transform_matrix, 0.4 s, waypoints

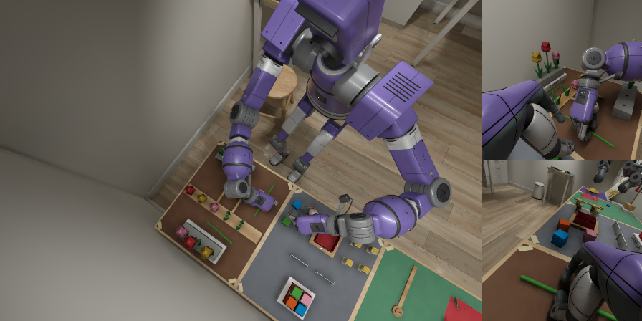R 435 123 9, -27 -7 -96, -24 97 0, 6, tips 18 32 106, 18 63 108, 6 43 74, -10 40 66. L 417 240 168, -18 -47 -87, -93 36 -1, 18, tips 15 -24 125, 15 -70 126, 6 -43 74, -10 -40 66. Base. Camera 601 190 998, -19 -26 -95, -74 67 -4
right matrix: -0.933 -0.236 -0.272 0.435 -0.226 0.972 -0.065 0.123 0.280 0.001 -0.960 0.009; gripper: 0.006; thumb: 0.018 0.032 0.106; index: 0.018 0.063 0.108; middle: 0.006 0.043 0.074; ring: -0.010 0.040 0.066
left matrix: -0.316 -0.932 -0.176 0.417 -0.806 0.361 -0.469 0.240 0.501 -0.006 -0.866 0.168; gripper: 0.018; thumb: 0.015 -0.024 0.125; index: 0.015 -0.070 0.126; middle: 0.006 -0.043 0.074; ring: -0.010 -0.040 0.066
base: 0.000 0.000 0.000

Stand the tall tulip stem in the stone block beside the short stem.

right matrix: -0.933 -0.236 -0.271 0.435 -0.226 0.972 -0.065 0.122 0.279 0.001 -0.960 -0.007
left thumb: 0.015 -0.023 0.125; middle: 0.006 -0.044 0.074; ring: -0.010 -0.040 0.065
